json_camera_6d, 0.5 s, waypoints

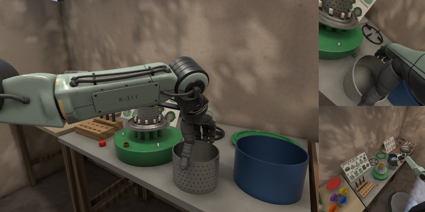R 101 137 531, 3 97 25, 46 -23 86, 115, tips 19 -30 137, 27 141 139, 5 142 139, -16 142 136. Base. Camera 357, -3 -97 -25
{"arm": {"position": [0.101, 0.137, 0.531], "rotation": [-0.888, -0.087, 0.452, 0.460, -0.234, 0.857], "gripper": 0.115, "thumb": [0.019, -0.030, 0.137], "index": [0.027, 0.141, 0.139], "middle": [0.005, 0.142, 0.139], "ring": [-0.016, 0.142, 0.136]}, "base": [0.000, 0.000, 0.000]}

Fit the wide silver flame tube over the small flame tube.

{"arm": {"position": [0.101, 0.144, 0.533], "rotation": [-0.887, -0.082, 0.455, 0.461, -0.230, 0.857], "gripper": 0.115, "thumb": [0.020, -0.031, 0.137], "index": [0.027, 0.131, 0.146], "middle": [0.005, 0.134, 0.145], "ring": [-0.016, 0.129, 0.144]}, "base": [0.000, 0.000, 0.000]}
